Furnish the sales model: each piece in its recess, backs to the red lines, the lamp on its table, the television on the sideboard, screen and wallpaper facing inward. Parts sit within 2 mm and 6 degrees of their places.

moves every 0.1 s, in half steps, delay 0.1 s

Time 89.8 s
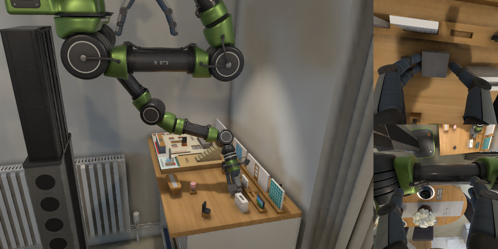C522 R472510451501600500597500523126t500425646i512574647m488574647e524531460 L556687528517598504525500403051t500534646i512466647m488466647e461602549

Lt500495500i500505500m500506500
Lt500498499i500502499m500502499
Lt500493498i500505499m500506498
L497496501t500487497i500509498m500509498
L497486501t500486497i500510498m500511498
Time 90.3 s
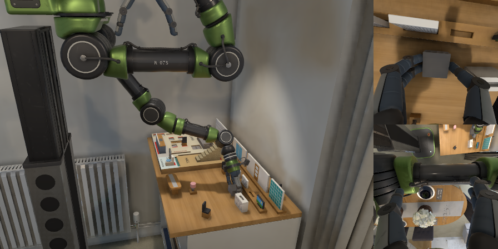C522 R472510451501600500597500523126t500425646i512574647m488574647e524531460 L556687528517598504525500403045t500531645i512469647m488469647e461602549

L496472502
L485450512i500511498m500512498
L471428526
L452410552
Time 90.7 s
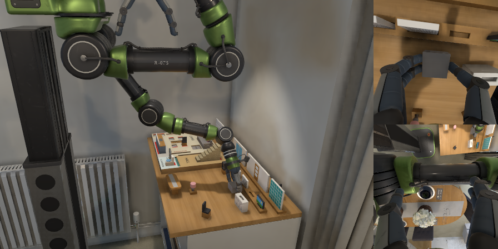C522 R472510451500600500597500523126t500425646i512574647m488574647e524531460 L554680529517598504525500403045t500531645i512469647m488469647e456605550

L436404575
L423410603
L417426620
L417450630501502503500
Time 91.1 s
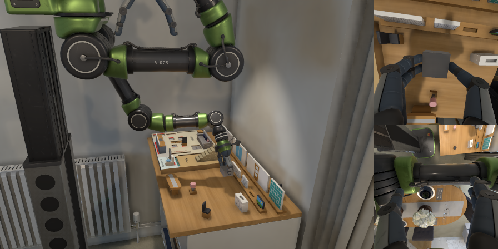C522 R472510451501600500597499523126t500425646i512574647m488574647e524531460 L541664547518598504524500403045t500531645i512469647m488469647e442612555

L421472632
L426490631
L430498629
L436500628
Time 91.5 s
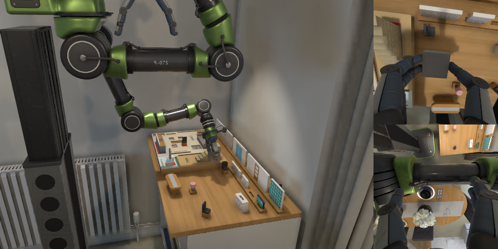C522 R472510451500600500597500523126t500425646i512574647m488574647e524531460 L529662569517598504523500403045t500531645i512469647m488469647e433615560

L441498626
L446500627
L452500629
L457506632
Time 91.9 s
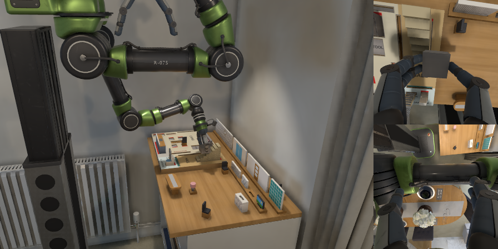C522 R472510451501600500597499523126t500425646i512574647m488574647e524531460 L521662588517599504523500403045t500531645i512469647m488469647e430615565

L460516634500502500500
L465536637
L470550638
L477560631502500501500
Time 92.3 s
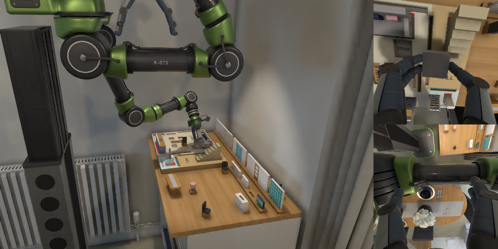C522 R472510451501600500597499523126t500425646i512574647m488574647e524531460 L515667612517598503522499403045t500531645i512469647m488469647e433613574

L482558615
L492546588
L499532564
L501514534
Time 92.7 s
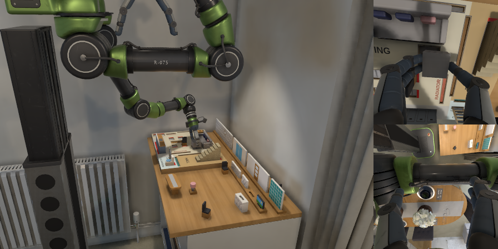C522 R472510451501600500597499523126t500425646i512574647m488574647e524531460 L514677630517599503523499403045t500531645i512469647m488469647e438608585

hold
hold
hold
hold
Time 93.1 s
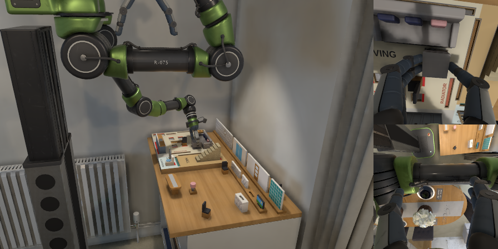C522 R472510451501600500597499523126t500425646i512574647m488574647e524531460 L514677631517599503523500403045t500531645i512469647m488469647e439607586

hold
hold
L499500497
L501500496
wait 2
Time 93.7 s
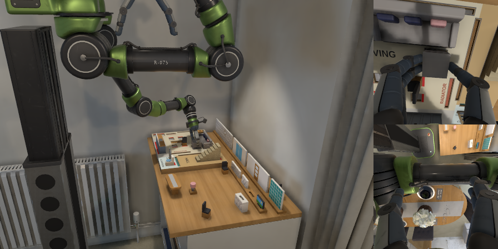C522 R472510451501600500597500523126t500425646i512574647m488574647e524531460 L514677631517599504523500403045t500531645i512469647m488469647e440607586

hold
L497500498501500498500
L496506499502500497500
L496510499
L497512501
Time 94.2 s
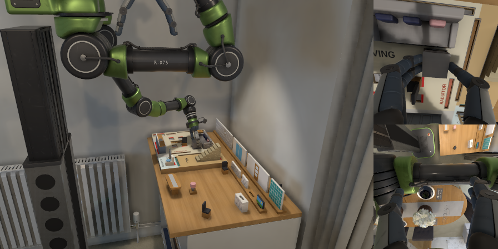C522 R472510451501600500597500523126t500425646i512574647m488574647e524531460 L514678631518598504523500403045t500531645i512469647m488469647e439607586

L498512499
L498510499
L498510499
L498510499
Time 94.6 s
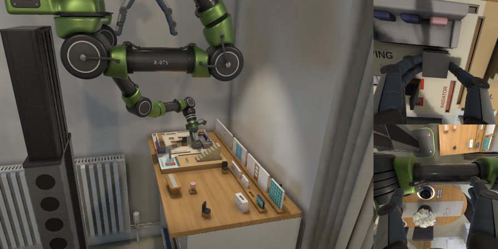C522 R472510451501600500597499523126t500425646i512574647m488574647e524531460 L514680631518598504523500403045t500531645i512469647m488469647e439607586

hold
hold
hold
L498496499t500490498i500508498m500509498
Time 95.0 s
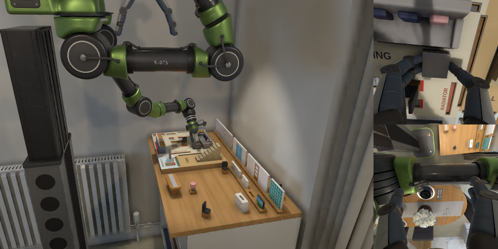C522 R472510451501600500597499523126t500425646i512574647m488574647e524531460 L514681631518598505523500403045t500531645i512469647m488469647e439607586

L498494499t500497500i500503500m500503500
L498490499t500501500i500499500m500499500
L498488499t500502500i500498500m500498500
L497484498t500503500i500497500m500497500
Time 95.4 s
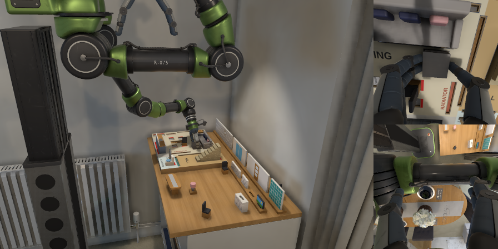C522 R472510451501600500597500523126t500425646i512574647m488574647e524531460 L514680631518598505523500403048t500533645i512467647m488467647e439607586

L498480496500502500500t500504500i500496500m500496500
L498462489499508502500t500505500i500496500m500495500
L497448479499520502500
L496450459503536502500
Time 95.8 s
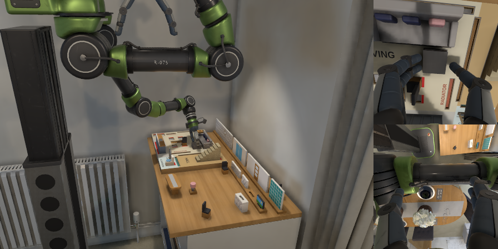C522 R472510451501600500597499523126t500425646i512574647m488574647e524531460 L514675630518598503519500402057t500538645i512464647m488463647e439608585

L494466436510552499500m500499500
L493482412526566493500
L490494395541576484500
L487498384552588479500
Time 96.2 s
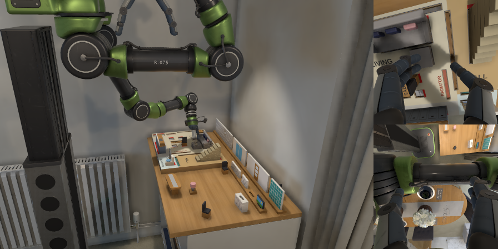C522 R472510451500600500597500523126t500425646i512574647m488574647e524531460 L513671617523597509484513402059t500538645i512463647m488462647e435612576

L487498381557600482500
L487498384557612490500
L487500389557620497500
L489500392555624507500
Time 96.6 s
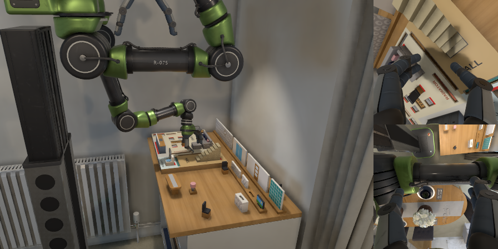C522 R472510451501600500597499523126t500425646i512574647m488574647e524531460 L512671598541589520434544439059t500538645i512463647m488462647e422618561

L490500395553624513500
L492500395552624520500
L491500394550624526500
L490498391548620529500
